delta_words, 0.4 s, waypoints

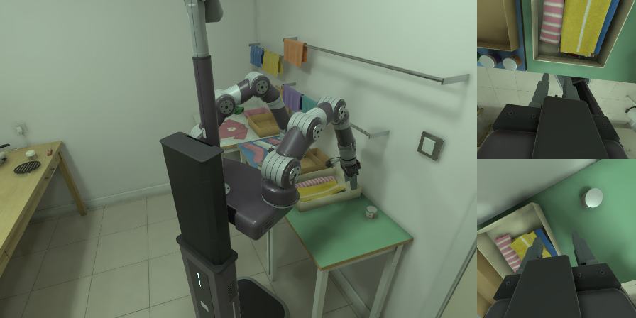R 487 800 1089, 22 97 2, 6 1 -100, 60. L 195 762 1176, 1 100 0, 23 -1 -97, 30. Base. Camera 927, -3 50 86, 100 6 0

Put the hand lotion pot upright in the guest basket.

R right 45 down 27 near 75 cw 7 tipright 5 open 8 L left 41 up 22 near 2 tipaway 0 B500500500
